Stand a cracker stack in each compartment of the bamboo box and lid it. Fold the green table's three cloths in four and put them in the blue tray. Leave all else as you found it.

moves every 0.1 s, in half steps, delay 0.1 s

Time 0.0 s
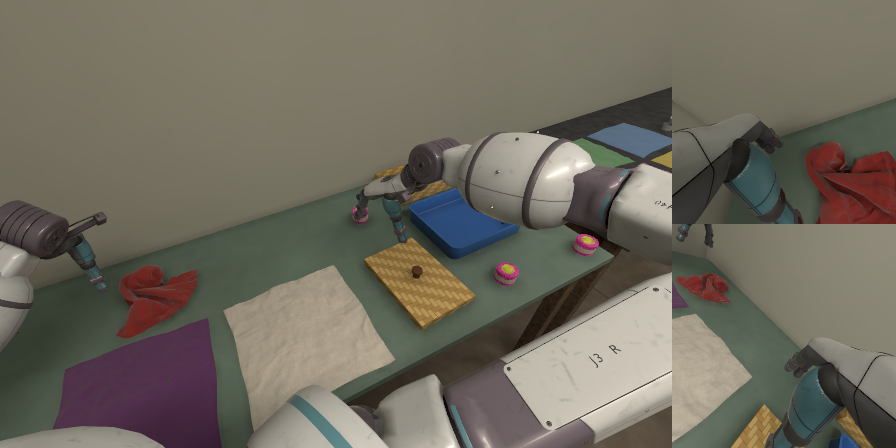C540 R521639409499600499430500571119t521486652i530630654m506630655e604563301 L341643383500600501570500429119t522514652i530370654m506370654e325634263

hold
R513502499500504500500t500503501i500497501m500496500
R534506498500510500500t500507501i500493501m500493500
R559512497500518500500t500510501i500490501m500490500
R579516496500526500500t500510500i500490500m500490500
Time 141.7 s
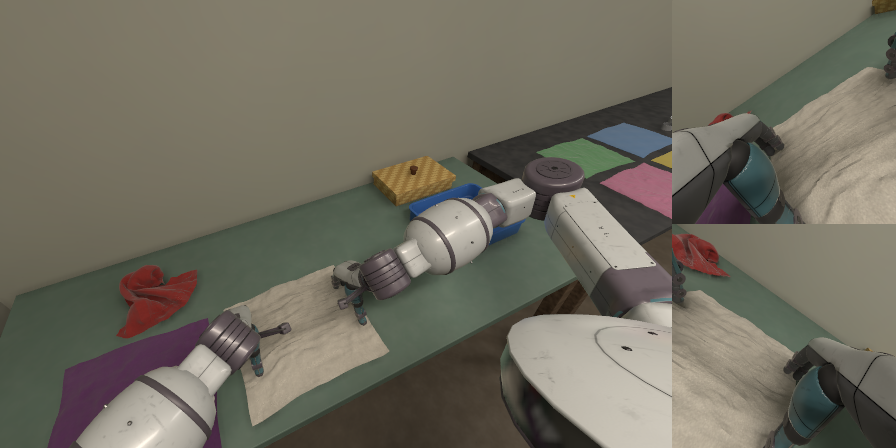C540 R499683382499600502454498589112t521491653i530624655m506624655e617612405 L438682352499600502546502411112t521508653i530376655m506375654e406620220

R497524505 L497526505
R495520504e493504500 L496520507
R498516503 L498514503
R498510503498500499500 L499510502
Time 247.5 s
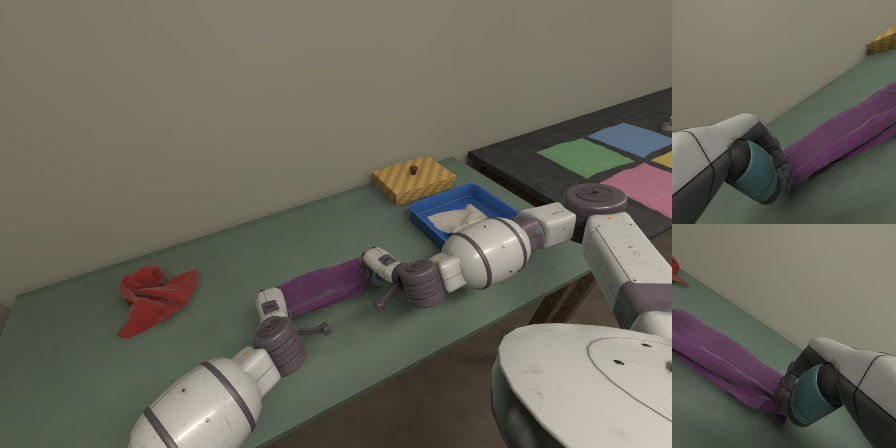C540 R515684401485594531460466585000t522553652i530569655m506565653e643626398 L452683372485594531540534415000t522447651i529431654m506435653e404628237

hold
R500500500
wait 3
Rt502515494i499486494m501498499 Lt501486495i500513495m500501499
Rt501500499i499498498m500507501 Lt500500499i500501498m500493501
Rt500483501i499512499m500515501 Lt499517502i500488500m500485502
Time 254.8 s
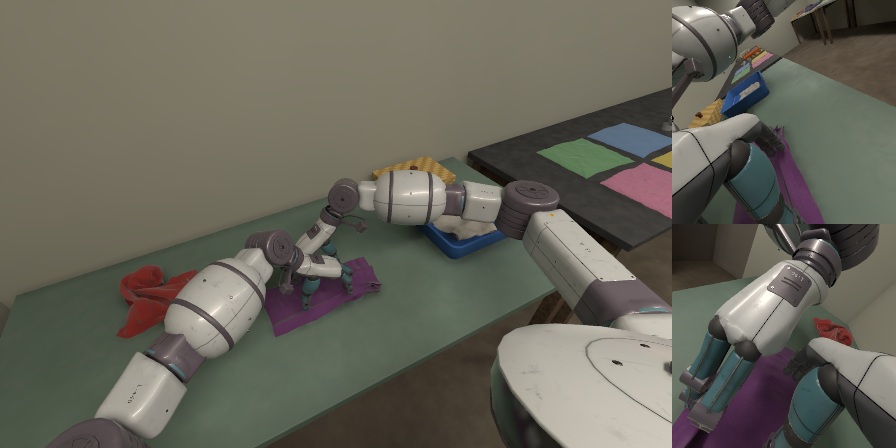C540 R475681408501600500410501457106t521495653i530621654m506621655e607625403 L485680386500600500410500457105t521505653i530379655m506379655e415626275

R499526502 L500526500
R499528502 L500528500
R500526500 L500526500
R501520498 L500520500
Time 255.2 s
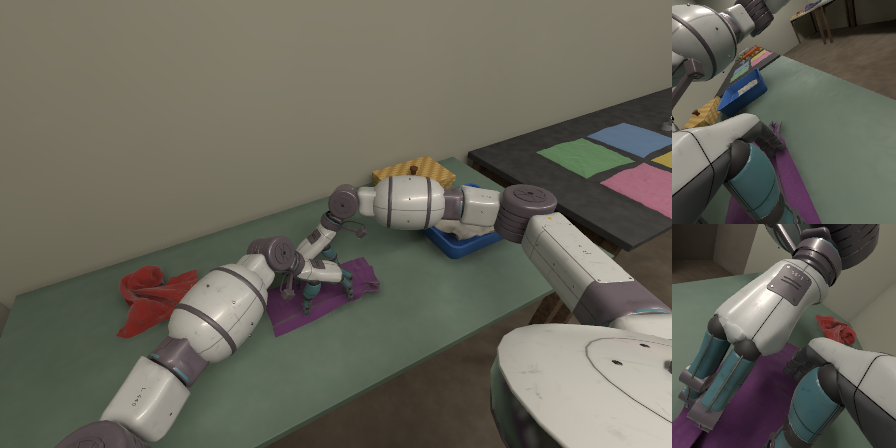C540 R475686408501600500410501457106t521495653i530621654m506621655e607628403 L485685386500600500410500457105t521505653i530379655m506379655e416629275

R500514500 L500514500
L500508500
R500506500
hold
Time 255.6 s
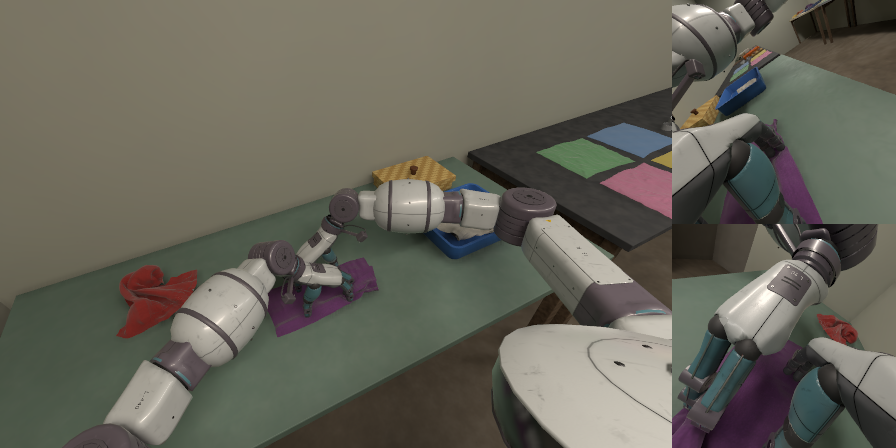C540 R475689408500600500409500457106t521495653i530621654m506621655e607630402 L485688386501600501410501457105t521505653i530379655m506379654e416631275

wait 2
Rt500503500i500496500m500497500 Lt500497500i500503500m500503500
Rt500506500i500492500m500493500 Lt500493500i500507500m500507500
Rt500509500i500490500m500490500 Lt500491500i500510500m500510500
Rt500510500i500490500m500488500 Lt500489500i500510500m500512500
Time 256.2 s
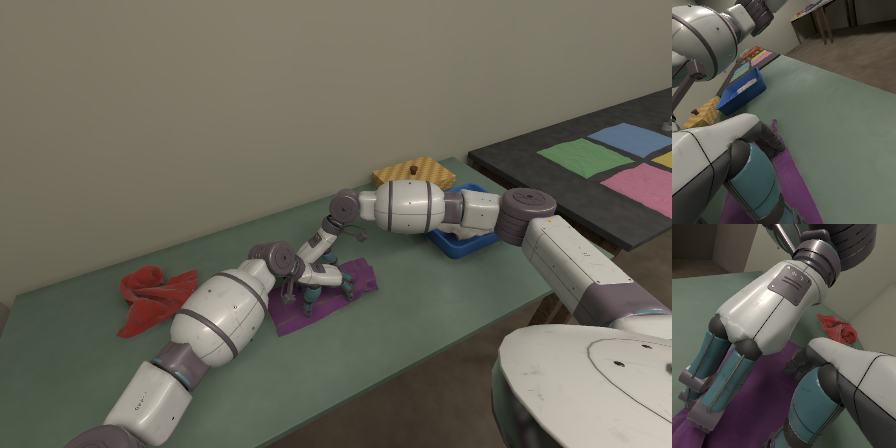C540 R475689408500600500409500458100t521498653i530617654m506619654e607630402 L485688386501600501410501457099t521502653i530383655m506381654e416631275

Rt500510500i500494500m500495500 Lt500495500i500503500m500502500
Rt500504500i500496500m500495500 Lt501484500i499510500m500505500
R501506503t500504500m500496500 Lt501472499i499518500m500509500
Rt500508500i500493500 Lt502471498i499519499m500512500
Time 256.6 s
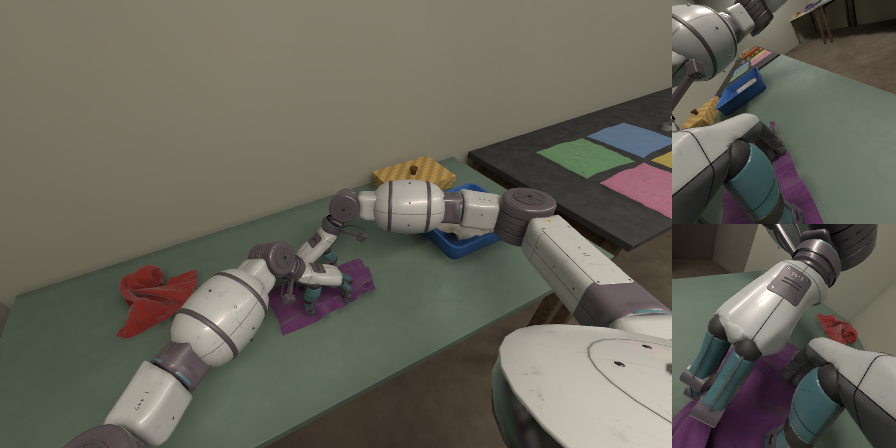C540 R475689408500600500409500457081t521507653i530608654m506610654e607630402 L485688386501600501410501457081t521492653i530392655m505389654e416631275

Rt501519500i500487500m500494500 Lt501479497i500515498m501512499
Rt501522499i500485500m500492500 Lt500492498i500510498m501511499
Rt501515499m500492500 L497504501499500502500t499501500i500506500m500509500
Ri500494499m500493500 Lt499505501i500502501
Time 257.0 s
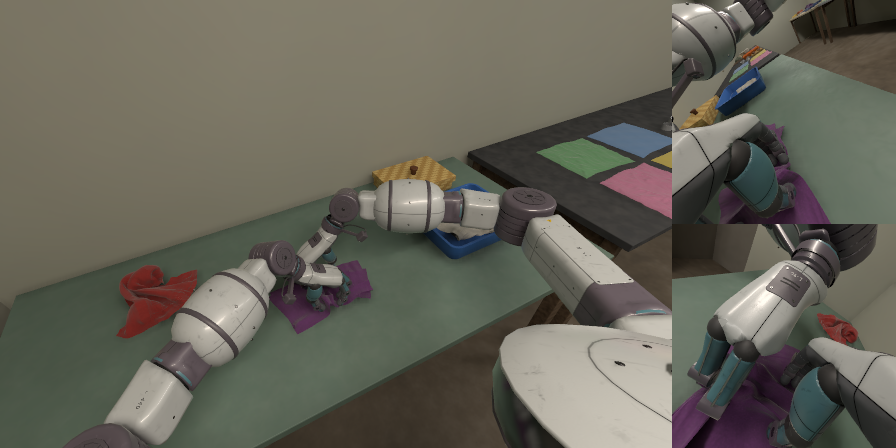C540 R475689408501600500409501458058t522521653i530595654m506603654e607630402 L485688386501600500410501457034t523463651i530412653m506404653e416631275

Rt500502500i500495500m500493500 Lm500504501
Rt499499500i500497500 Lt500503501
Rm500496500 Lt500503501
Ri500499500m500497500
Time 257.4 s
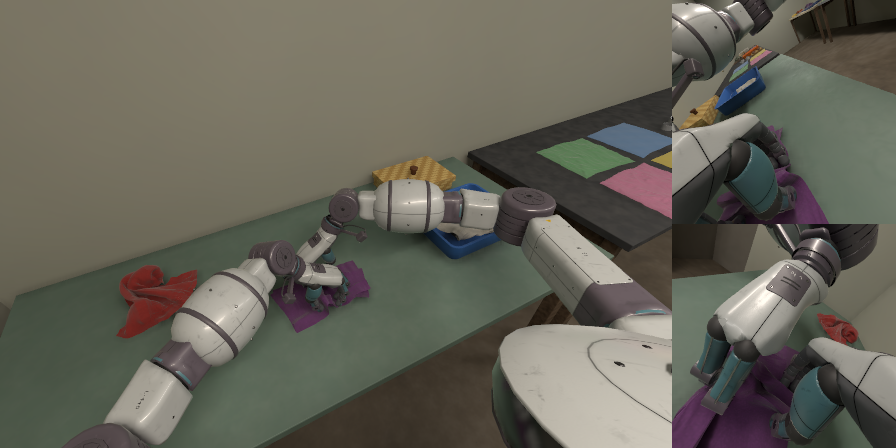C540 R475689408501600500409501457043t522528653i530589654m506594654e607630402 L485688386500600500410500457035t522468652i530414654m506410654e416631275

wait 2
Rt499498500 Lt500502501i500499501
Rt499500500i500499500m500499500 Lt500500501i500500501m500501500
Rt500509499i500493499m500496500 Lt501491498i500506499m500504500
Rt501519496i500487497m500493498 Lt502480495i500513497m500508499
Rt502527494i500482496m500490498 Lt502473492i500518495m500511498
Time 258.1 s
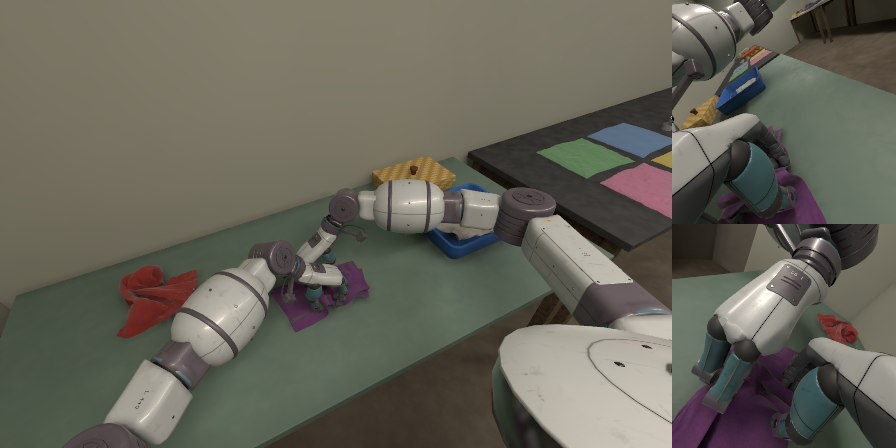C540 R475689408501600500409501458035t522531652i530584654m506589654e607630402 L485688386500600500410500457029t522465652i529417654m506413654e416631275

Rt502522494i500486496m500491498 Lt502479493i500515496m500509498
Rt501514496i500489497m500492499 Lt501487496i500510497m500507499
Rt501510497i500490498m500494500 L500502500m500505500
Rt501511497i500490498m500495500 Lt500493498i500508498
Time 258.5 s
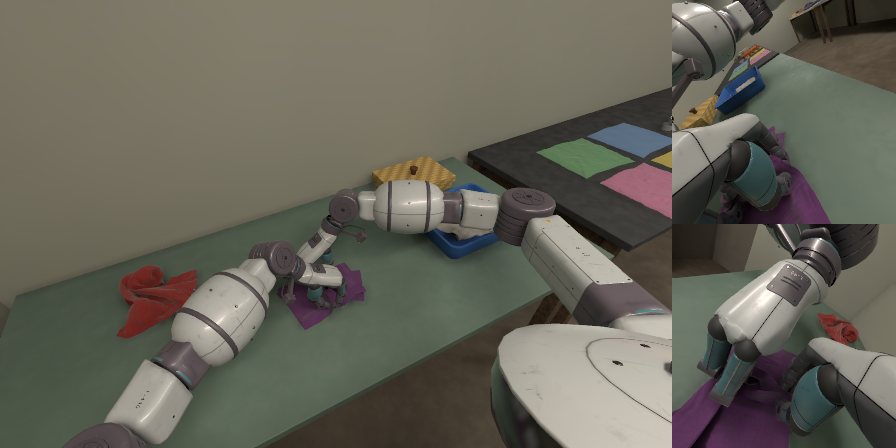C540 R475689408501600500409501457006t523549648i530572651m506578651e607630402 L485688386500600500410500457001t523448648i530428652m506424652e416631275

Ri500489498m500495500 Lt500495499i500507499
Rt500509498i499491498 Lt500499500i500505499m500502500
Ri499490497m500496499 Lt500493499i499509498m500504500
Rt500512496i499489496m500495499 Lt500491497i499510497m501505499
Ri500488496 Lt500490497
Lt501488496i500512496m501505498
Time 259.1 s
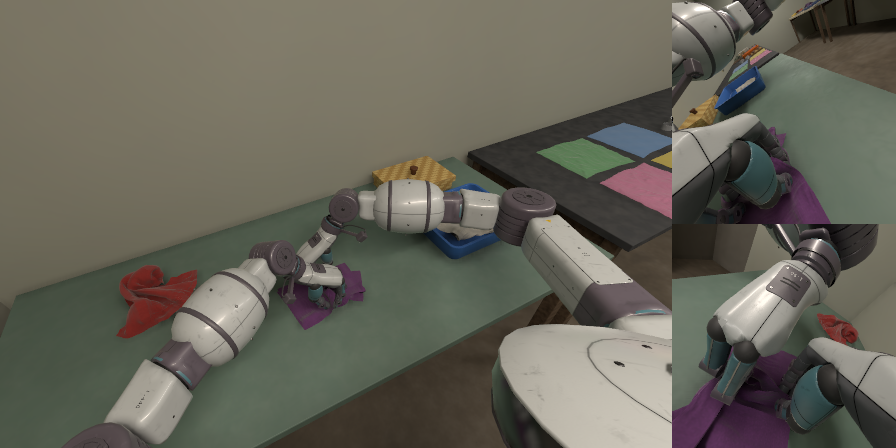C540 R475689408501600500409501457003t523549650i529571653m506573652e607630402 L485688386500600500410500457000t523448650i529429653m506426653e416631275

Rt500513496m500496499
Ri500487496 Lm500505499
Rm500495499
R502500501t500514495e502490501 L500500500
R502490501i499486495m501494498 L500488500t501487495i500513495m500505498
R502474501t501515494 L499472502e499480502
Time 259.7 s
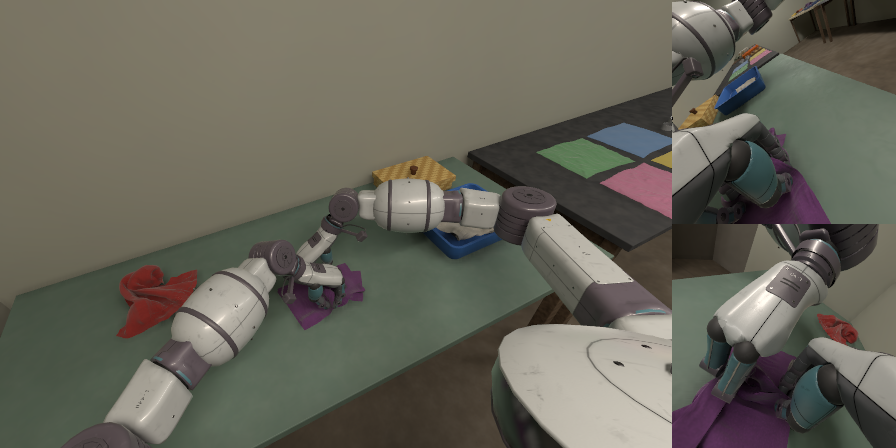C540 R475688408501600500409501457002t523549651i530571654m505572653e607629403 L485688386500600500410500457000t523448650i530429654m506428653e416630275

R500458500t501516494 L500454500e500472504
R500444500i500486495 L501446498e500472504
R500442500 L501444498e499474502
R500444500m500495498 L499444502e499474502
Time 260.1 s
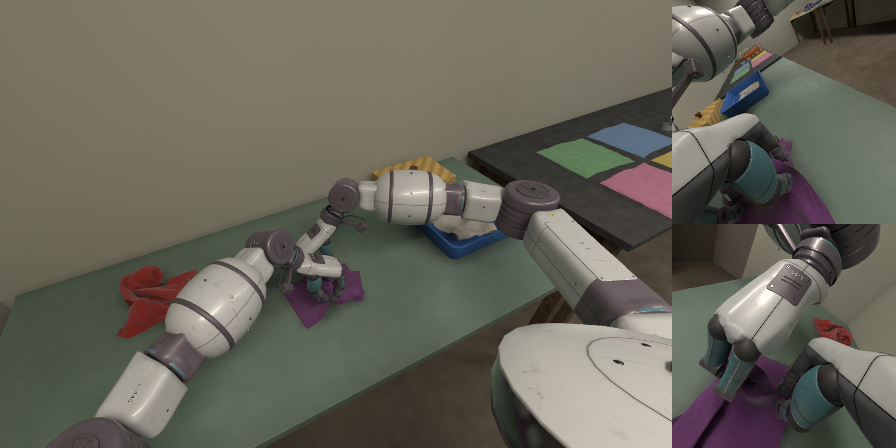C540 R475679408501600500409501457002t523548651i529570654m506571653e607625403 L485678386500600500410500457000t524448650i531429654m506429653e415626275

R502446501t501517494i500486495 L501444503e499472502
R502446504499500502500 L504446505e501472506
R506444506 L507446507e503474507
R510446511i500485494m500495498 L510446511e507474514
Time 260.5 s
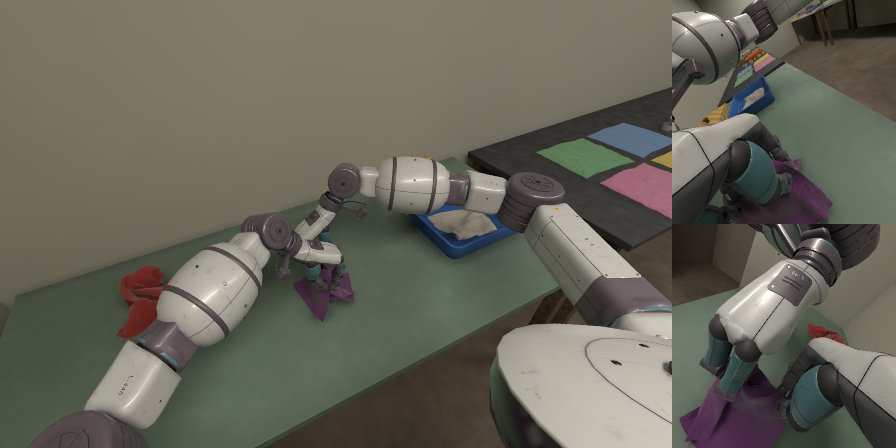C540 R475667408500600500410500457002t523548651i530570654m506571653e608620403 L485667387500600500410500457000t524448650i531429654m506429653e415620276

R513448513t501518493 L513448513e510474518
R517450518 L517450518e512474522
R520452520 L518452521e514476526
R522456521 L522454521e516474527
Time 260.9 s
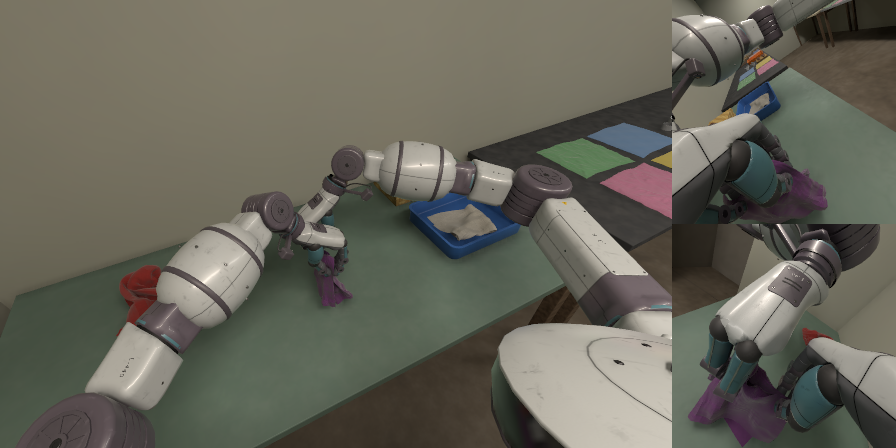C540 R478656412500600500409500458002t523548652i531570654m506571653e609615403 L488655390500600500410500457000t524448650i531429654m506429653e417614279

R521456523 L524454522
R521454523 L521454523
R521454523 L521456523
R522456521 L521456523
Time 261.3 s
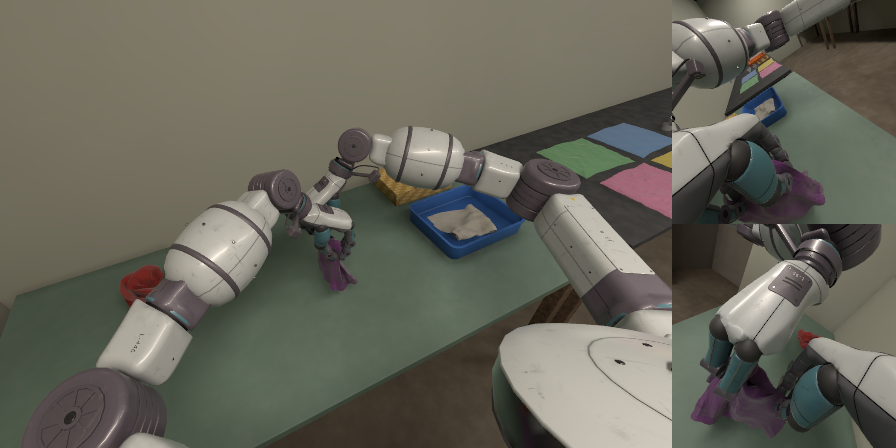C540 R483647416500600500410500457002t524548652i531570654m506571653e612611403 L493646394500600500410500457000t524448650i531429654m506429653e421609285

R520458520 L522458521e518474524
R519464519 L517464518e516476520
R515472514 L513474513e512484515
R509484508 L508484510e508494510
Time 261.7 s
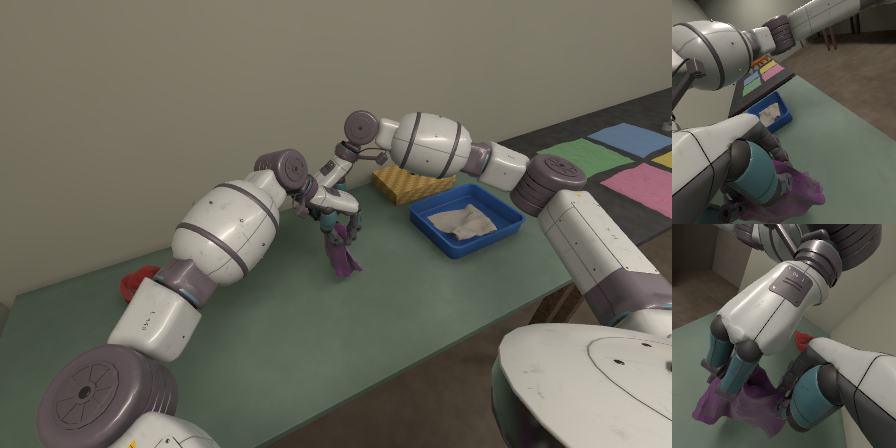C540 R487638420500600500410500457002t524548652i531570654m506571653e613608403 L497637398500600500410500457000t524448650i531429654m506429653e425605291

Le504496505
R499498502
hold
hold
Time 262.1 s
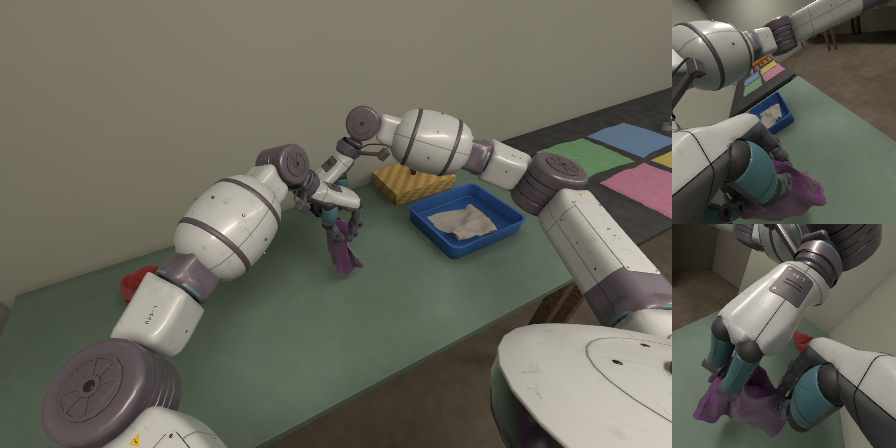C540 R488637421500600500410500457002t523548652i531570654m506571653e614608403 L498636399500600500410500457000t524448650i531429654m506429653e426603292

hold
hold
hold
B500499500
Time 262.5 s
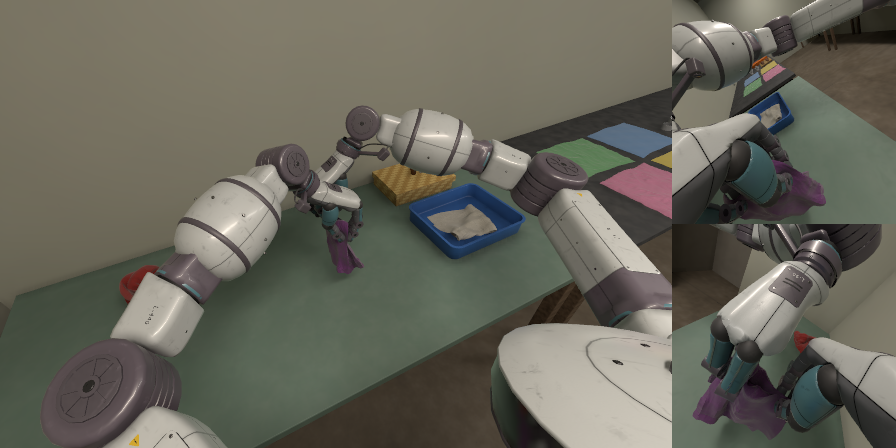C540 R488637421500600500409500457002t524548652i531570654m506571653e613608403 L498636399500600500410500457000t524448650i531429654m506429653e426603292

B500497500
R500500500 B499493500
B498489500
B498485500
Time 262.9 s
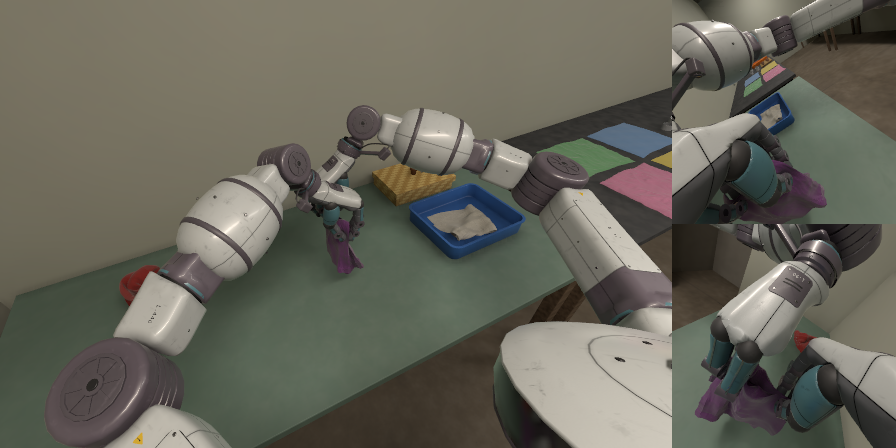C540 R489637422500600500410500457002t524548652i531570654m506571653e615608403 L499636400500600500410500457000t524448650i531429654m506429653e427603293

B498480500
B497476501
L502500501 B496473501
B496471500
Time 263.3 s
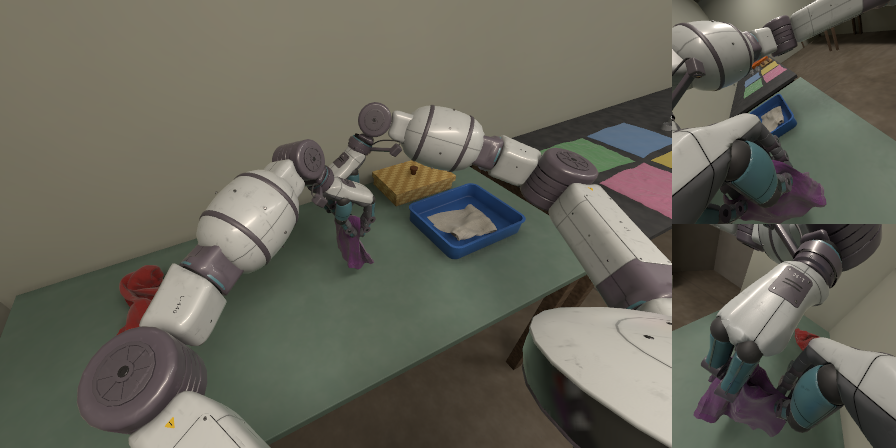C540 R497637426500600500410500457002t524548652i531570654m506571653e621608407 L507636404500600500410500457000t524448650i531429654m506429653e434603296

B496468500
B495465501
B495463501
B495462500
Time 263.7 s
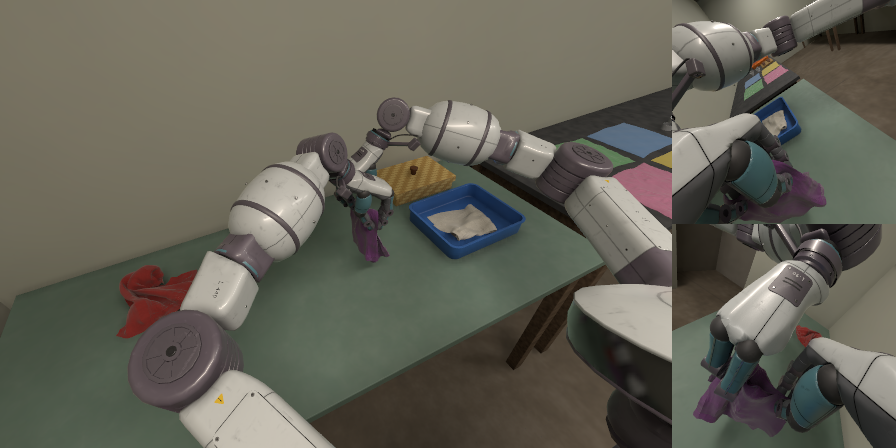C540 R509637432500600500410500457002t524548652i531570654m506571653e633608413 L519636410500600500410500457000t524448650i531429654m506429653e446603302

B495461500
B495461501
B495461501
B495462501
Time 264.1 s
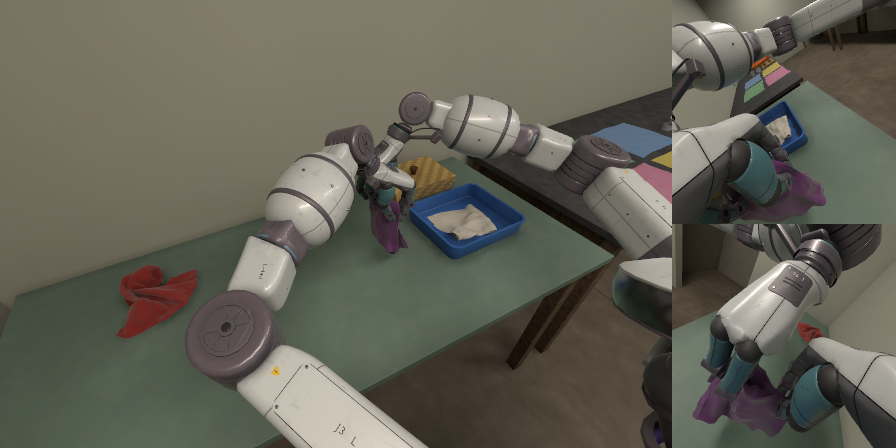C540 R523637440500600500410500457002t524548652i531570654m506571653e648608421 L534636418500600500410500457000t524448650i531429654m506429653e460603309

B495463501
B495464500
B496466500
B496469500
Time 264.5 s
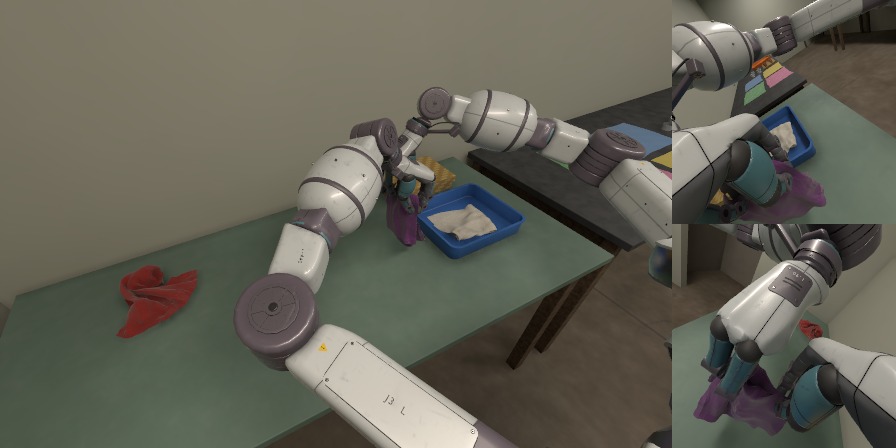C540 R537637447500600500410500457002t524548652i531570654m506571653e661608429 L547636425500600500410500457000t524448650i531429654m506429653e474603317

B496472501
B497475501
B497478501
B498482500
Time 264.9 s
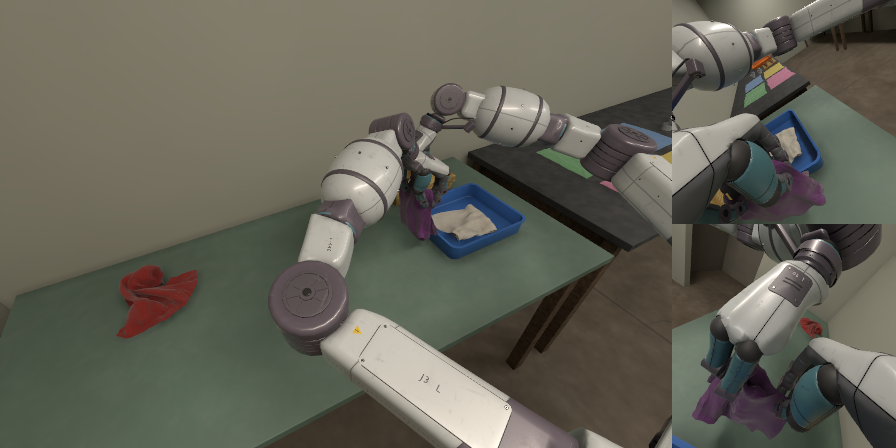C540 R547637452500600500410500457002t524548652i531570654m506571653e672608434 L557636431500600500410500456000t524448650i531429654m506429653e485603322

B498486500
B499491500
B499495500
hold
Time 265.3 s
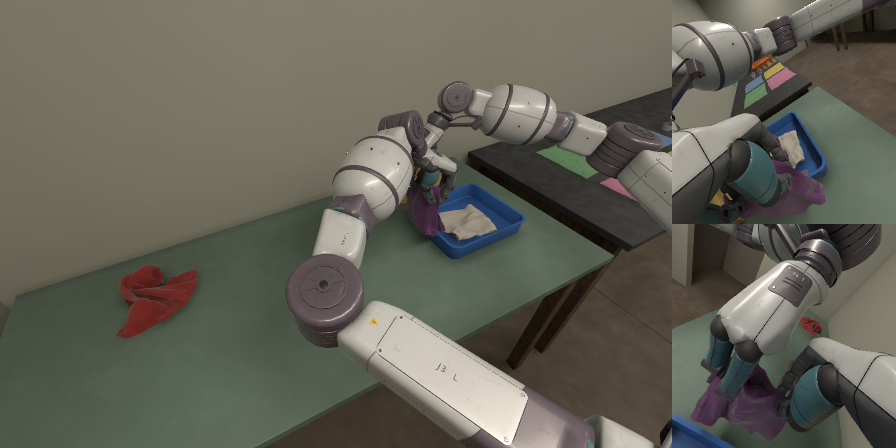C540 R552637455500600500410500457002t524548652i531570654m506571653e677608437 L562636433500600500410499456000t524448650i531429654m506429653e491603325

hold
hold
hold
hold
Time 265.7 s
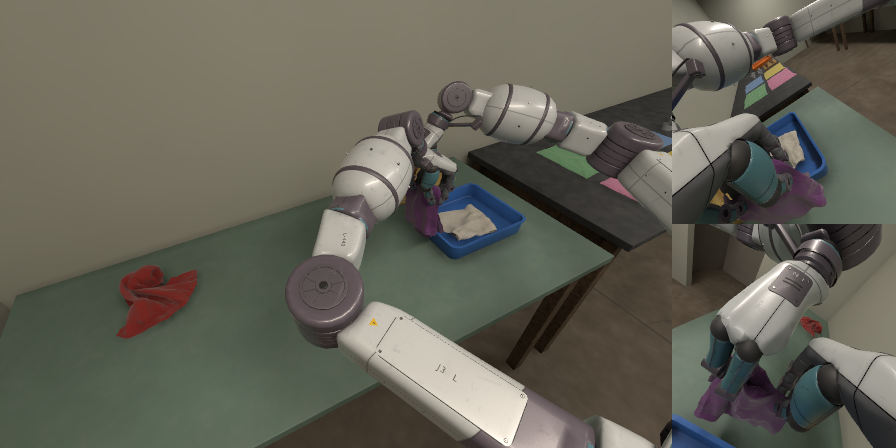C540 R552637455500600500410500457002t524548652i531570654m506571653e678608437 L562636433500600500410500456000t524448650i531429654m506429653e491603325

hold
hold
R515500507 L515500507
R532498516 L531498515
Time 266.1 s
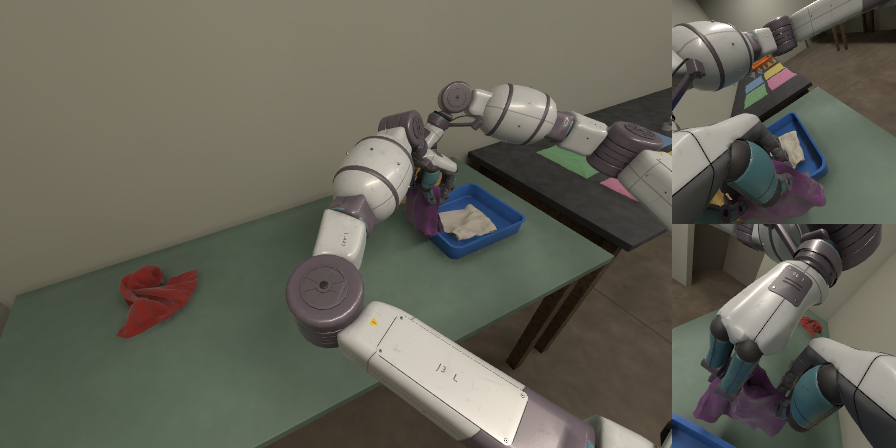C540 R552637455500600500410500457002t524548652i531570654m506571653e678608438 L562636433500600500410500456000t524448650i531429654m506429653e491603325

R553498525 L550498525
R564498529e550502496 L563498531e533490540
R569498533e553500496 L569498533e538486544
R568498534e551502495 L567496533e542488546
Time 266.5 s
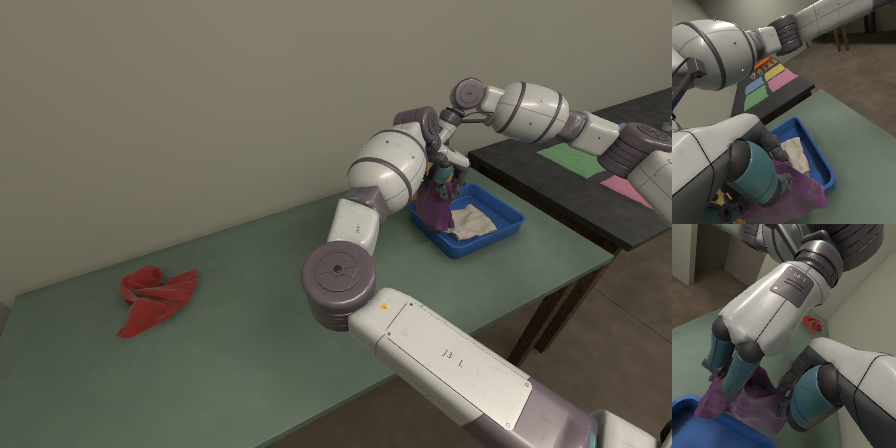C540 R563637460500600500410500457002t524548652i531570654m506571653e685609437 L573636439500600499410499456000t524448650i531429654m506429653e496603332

R568498534e548506493 L567498533e540494545
R567498533e548504493 L567498533e542494541
R569498533e546502491 L567498533e544494543
R569498533e544502490 L569496533e547492542
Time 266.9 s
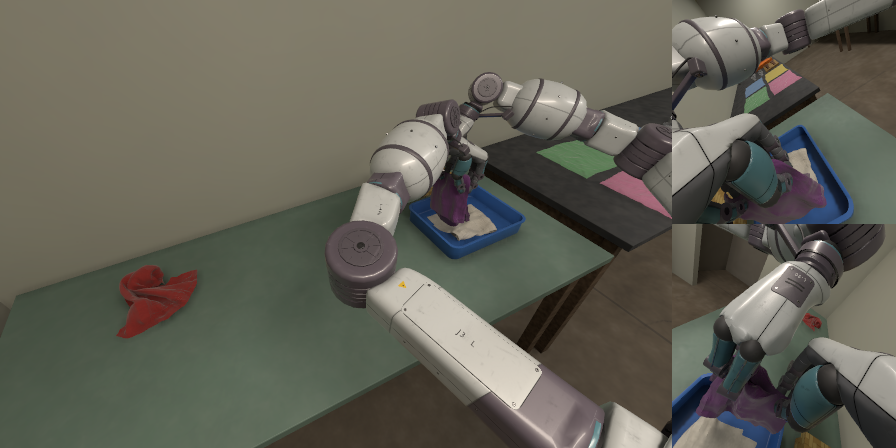C540 R578636467500600500410500457002t524548652i531570654m506571653e696609436 L587635445500600499410499456000t524448650i531429654m506429653e505601341

R569498533e541502491 L569498533501502498500e548494540
R569498533 L567498533e549492539
R568500532 L567500533
R567498533500502500500 L567498533502500501500
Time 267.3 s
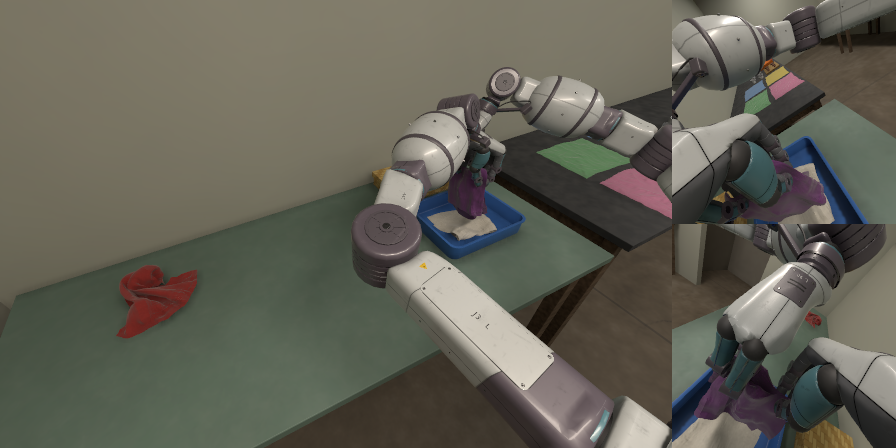C540 R592636474500600500410500457002t524548652i531570654m506571653e705610434 L602635453500600499410500457000t524448650i531429654m506429653e516599350

R568502534 L568500532
R569506533e535500489 L568504532e555494533
R568512532 L568512532e558496535
R566516530 L565518532e556504531
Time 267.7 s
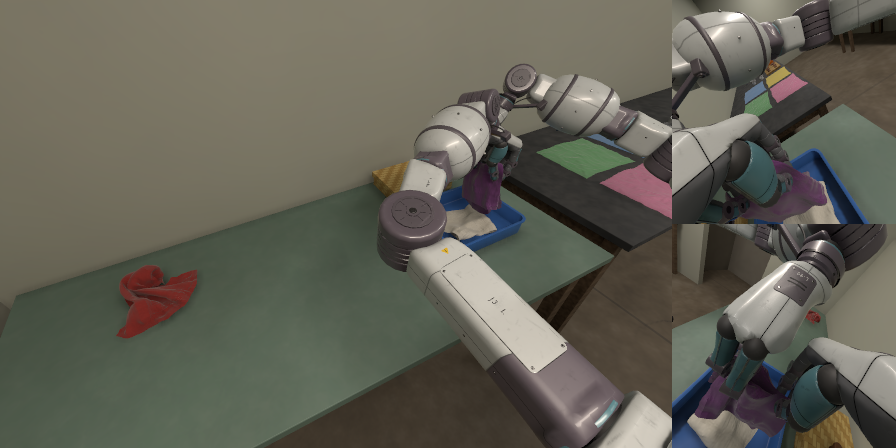C540 R607637481499600500409499457002t524548652i531570654m506571653e713611431 L616635459500600500410500457000t524448650i531429654m506429653e528598358

R560530529499500497500 L560532529501500498500e548516526
R550542525500500496500 L549542524502500497500
R529550514 L529550514
R511552505502500497500 L510552506502500497500
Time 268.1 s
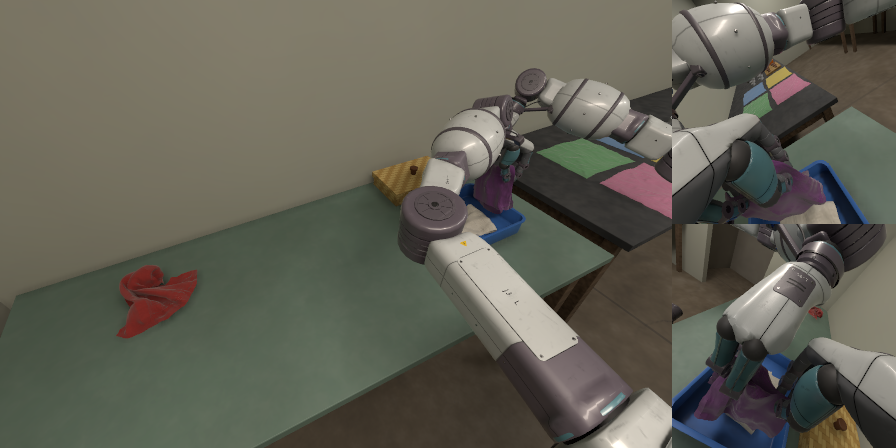C540 R619644487501600500409501458002t524548652i531570654m506571653e720613429 L628642465501600500410501457000t524448650i531429654m506429653e538601364

R502542501503500495500 L500540500502500497500
R500528500 L498528499502500497500
R498512499 L500514500
hold
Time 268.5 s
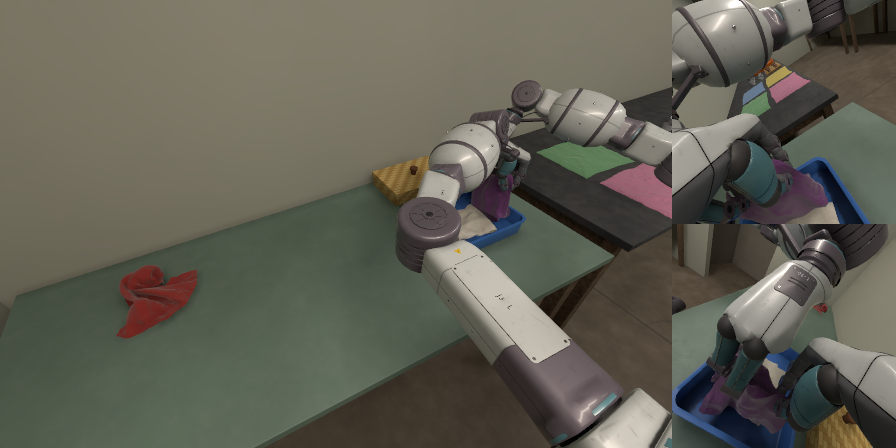C540 R619651487503600501410503458002t524548652i531570654m506571653e721616429 L628650465503600501410503457000t524448650i531429654m506429653e538607365

hold
hold
hold
hold
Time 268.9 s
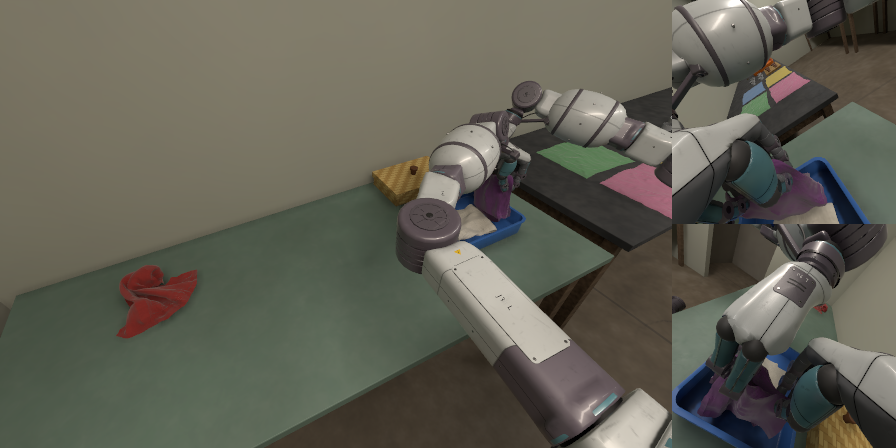C540 R619652487503600501409503458002t524548652i531570654m506571653e721616429 L629651465503600501410503457000t524448650i531429654m506429653e538608365

L498500499
L497498501
hold
L500500500
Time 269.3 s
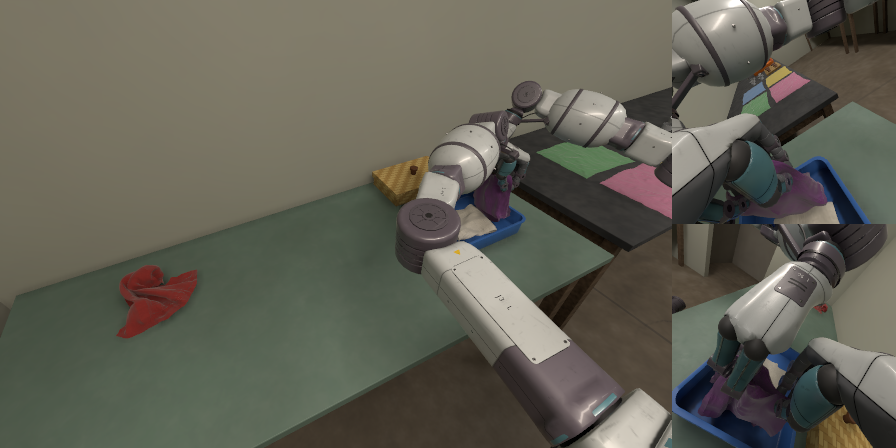C540 R619652487503600501409503458002t524548652i531570654m506571653e721616429 L628650465503600501410503457000t524448650i531429654m506429653e538608365

Le500492500
hold
hold
R500500500
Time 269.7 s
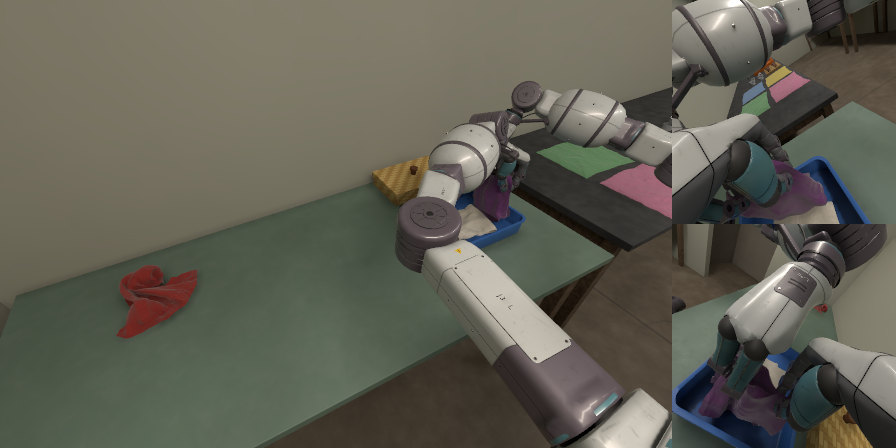C540 R619652487503600501409503458002t524548652i531570654m506571653e721616429 L628651465503600501410503457000t524448650i531429654m506429653e538607365

hold
hold
R494506498501500498500 L492506497502500497500
R485512493503500495500 L485512493503500495500
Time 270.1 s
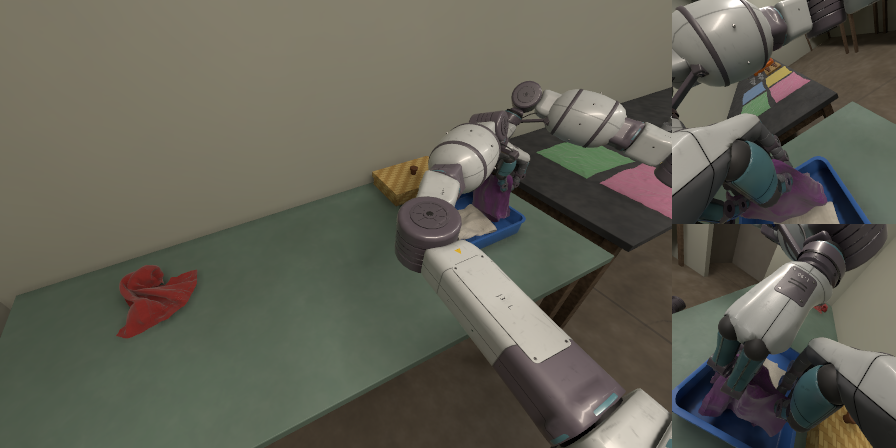C540 R619652487503600501409503458002t524548652i531570654m506571653e721616429 L628651465503600501410503457000t524448650i531429654m506429653e538607365

R476520489504500491500 L476520489503500492500
R470524488504500491500 L472524489504500491500
R468526487504500491500e481496507 L468526487505500489500
R466526486505500489500 L468528484505500489500
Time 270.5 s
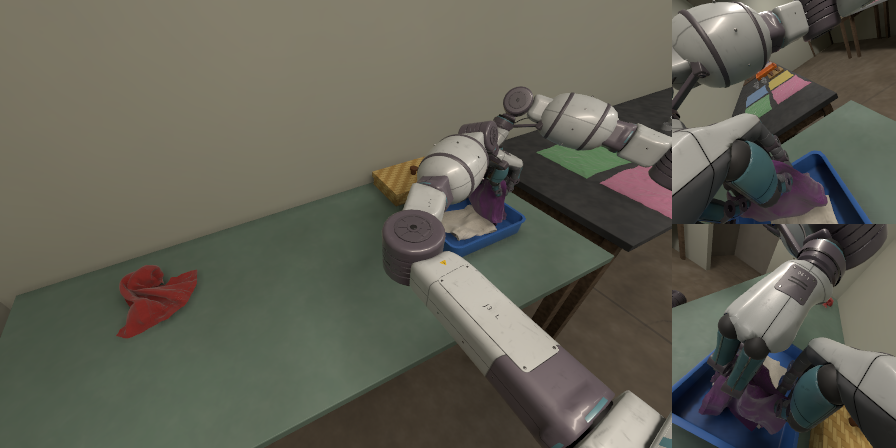C540 R614656485509600504410510458002t524548652i531570654m506571653e718616430 L624655463509600504410510458000t524448650i531429654m506429653e531612362

R468524487506500490500 L468526484505500489500
R468524484505500492500 L469526485504500491500e459532471
R469526485504500491500 L468526487504500491500
R469524485504500491500 L469526485504500491500
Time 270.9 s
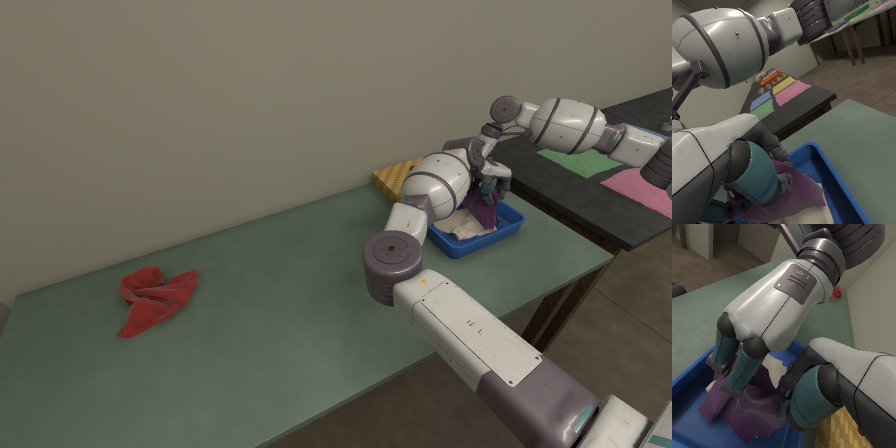C540 R608661482516598508411518458002t523548652i531570654m506571653e714616431 L617660460516598508411518458000t524448650i531429654m506429653e521620356

R468524487505500492500 L469526485504500491500
R468524484505500492500 L468526487504500491500
R469526485503500492500 L469526485504500491500
R469526485503498492500e471498508 L469528485503500492500e472532473
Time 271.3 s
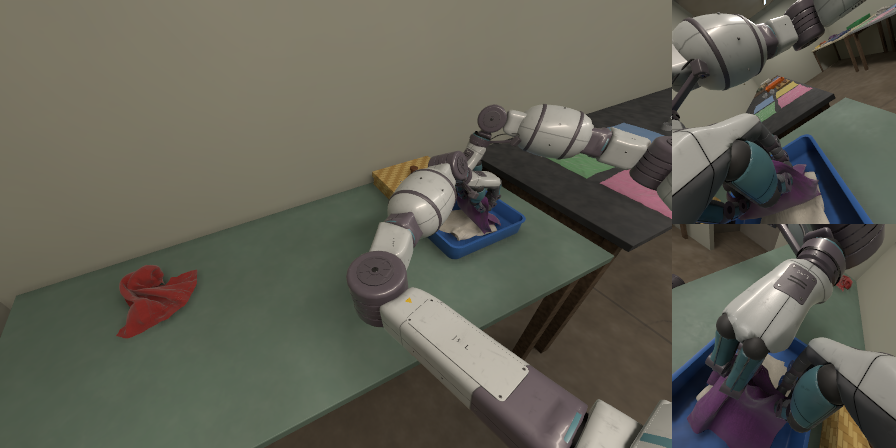C540 R602667479523597511412525459002t523548652i531570654m506571653e708617433 L611666457523597511413525459000t524448650i531429654m506429653e514628350

R470528488504500493500e472496506 L469528485503500492500e474530474
R471526486504500493500 L471526486504500493500
R471528486504500493500 L471528486504500493500
R471528486503500495500 L473530487502502494500
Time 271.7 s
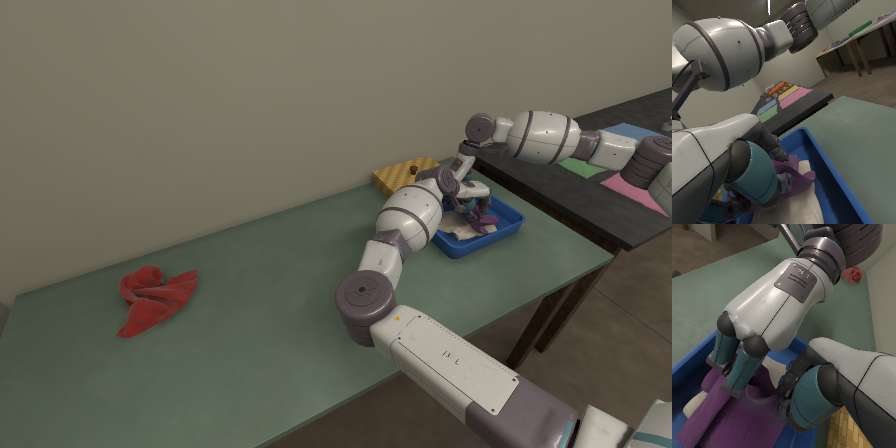C540 R596672476528595513414531460002t523548652i531569654m506571653e702617435 L605671455528595514414531459000t524448650i531429654m506429653e508635344

R473528487502500497500 L473530487500500496500
R478526490 L478526490
R484520492 L484520492501500498500
R490516494 L490514494
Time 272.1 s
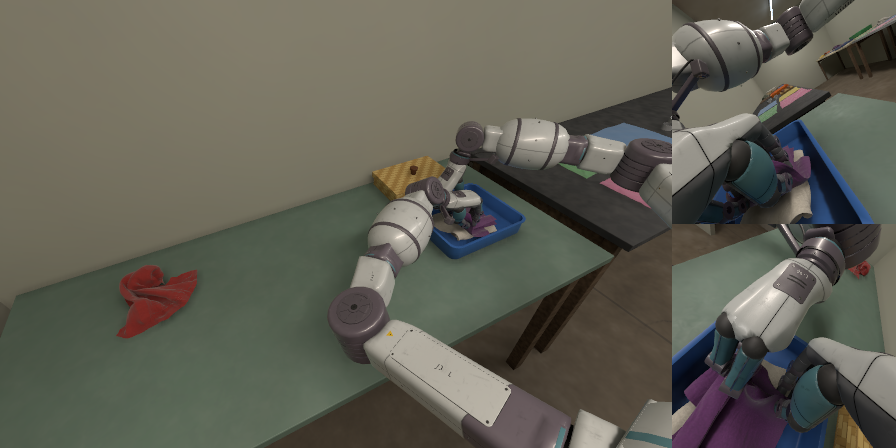C540 R590678474531594515415534460002t523548652i531569654m506571653e697619436 L600677452531594514415534460000t524448650i531429654m506429653e505642339

L495508497
R498502499
hold
hold
hold
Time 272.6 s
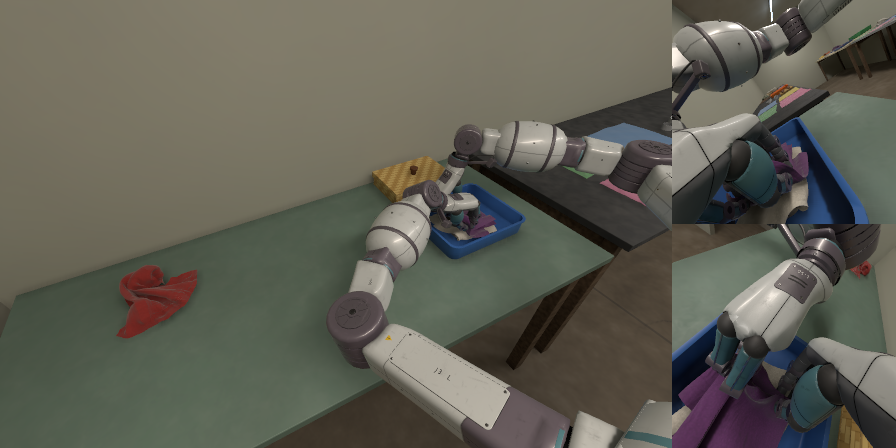C540 R589679474530594515415534460002t523548652i531569654m506571653e696620436 L599678452531594515415534460000t524448650i531429654m506429653e504644338

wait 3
R497500498 L497500498e495492497
R491502496 L492500495
R485502493 L485500493
R482502491499500497500 L481502493
R482500491 L481502493
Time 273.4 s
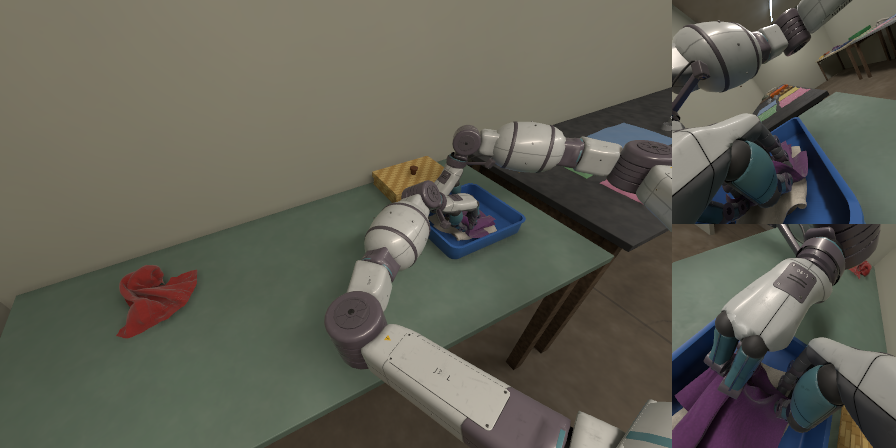C540 R588680473530594515415534460002t523548652i531569654m506571653e695620436 L597678451531594515415534460000t524448650i531429654m506429653e503643337

R483500494 L482502491
R486500496 L488502492
R491502496e492494502 L492500495
hold
